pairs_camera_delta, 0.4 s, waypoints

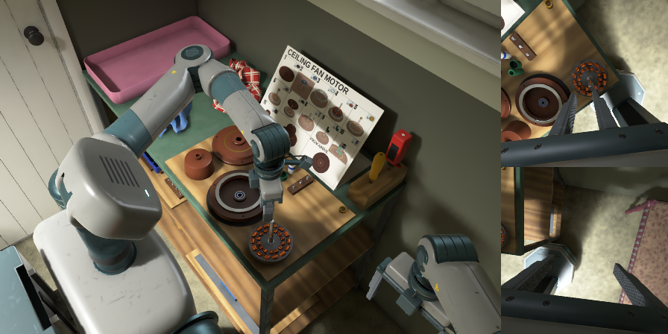R 298 305 829, 0 64 77, 62 60 -51, 128. L 41 114 1086, 0 64 77, 14 76 -63, 34. Base. Camera 1075, 0 -64 -76

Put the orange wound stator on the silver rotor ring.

R: position x=+0 y=+0 z=+0 rotation rx=+0.0 ry=+0.1 rz=+0.0 | L: position x=+16 y=+12 z=-8 rotation rx=-0.3 ry=+0.2 rz=-0.1 | base forward=+0 left=+0 turn_left=+0.0
